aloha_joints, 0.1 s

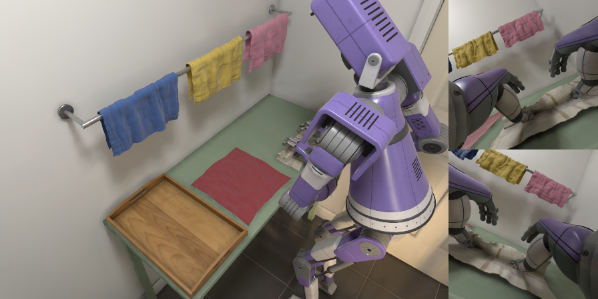R joints -25 22 1 109 12 23 13, 324 -238 35, 75 20 -63, 64 -1 77, 56, tips 16 18 125, 21 87 127, 4 91 126, -13 89 122. L joints 34 7 -96 90 -74 -83 107, 324 -132 36, 75 -22 -63, -64 0 -77, 59, tips 16 -17 125, 21 -90 126, 4 -90 126, -13 -90 122. Torso joints 483. Base. Camera -116 832 972, 49 -55 -68, -76 -65 -2
[0.598, 0.130, -1.668, 1.564, -1.297, -1.451, 1.862, 0.61, 0.016, -0.017, 0.125, 0.021, -0.090, 0.126, 0.004, -0.090, 0.126, -0.013, -0.090, 0.122, -0.432, 0.386, 0.023, 1.905, 0.215, 0.409, 0.235, 0.59, 0.016, 0.018, 0.125, 0.021, 0.087, 0.127, 0.004, 0.091, 0.126, -0.013, 0.089, 0.122, 0.483, 0.000, 0.000, 0.000]

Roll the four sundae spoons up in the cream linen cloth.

[0.610, 0.143, -1.638, 1.639, -1.177, -1.431, 1.792, 0.87, 0.015, 0.007, 0.122, 0.021, -0.091, 0.125, 0.004, -0.092, 0.125, -0.013, -0.093, 0.122, -0.445, 0.407, 0.041, 1.988, 0.238, 0.232, 0.250, 0.89, 0.015, -0.009, 0.122, 0.021, 0.092, 0.126, 0.004, 0.092, 0.126, -0.012, 0.093, 0.122, 0.482, 0.000, 0.000, 0.000]
